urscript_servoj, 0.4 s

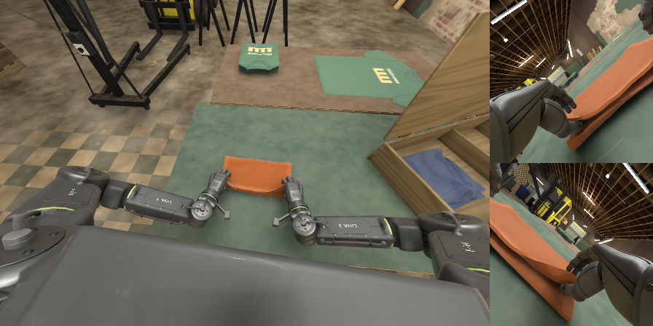R joints 44 46 -110 119 -43 -76 110, 402 -110 35, 53 9 -84, 83 14 54, 25, tips 13 21 104, 17 58 105, 3 58 105, -11 57 102, -24 58 92. L joints 44 48 -110 120 -44 -74 111, 403 122 35, 53 -10 -84, -83 15 -54, 24, tips 12 -21 105, 17 -58 105, 3 -58 105, -11 -57 103, -24 -60 92. Torso joints 762. Base. Head 8 58. Camera 121 10 638, 52 7 -85, 14 -99 0
servoj([0.7686, 0.8008, -1.9206, 2.0787, -0.7458, -1.3268, 1.9117]) # right
rq_move(177) # right
set_thumb([0.013, 0.021, 0.104]) # right
set_index([0.017, 0.058, 0.105]) # right
set_middle([0.003, 0.058, 0.105]) # right
set_ring([-0.011, 0.057, 0.102]) # right
set_little([-0.024, 0.058, 0.092]) # right
servoj([0.7701, 0.8430, -1.9209, 2.0861, -0.7628, -1.2928, 1.9298]) # left
rq_move(178) # left
set_thumb([0.012, -0.021, 0.105]) # left
set_index([0.017, -0.058, 0.105]) # left
set_middle([0.003, -0.058, 0.105]) # left
set_ring([-0.011, -0.057, 0.103]) # left
set_little([-0.024, -0.060, 0.092]) # left
set_torso([0.762])
set_base([0.000, 0.000, 0.0000])
set_head([0.1386, 1.0106])

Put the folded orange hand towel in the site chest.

rq_move(171) # right
set_thumb([0.013, 0.019, 0.104]) # right
set_index([0.017, 0.059, 0.106]) # right
set_middle([0.003, 0.059, 0.106]) # right
set_ring([-0.011, 0.060, 0.102]) # right
set_little([-0.023, 0.061, 0.091]) # right
rq_move(170) # left
set_thumb([0.012, -0.020, 0.104]) # left
set_index([0.017, -0.059, 0.105]) # left
set_middle([0.003, -0.059, 0.105]) # left
set_ring([-0.010, -0.059, 0.102]) # left
set_little([-0.023, -0.060, 0.091]) # left
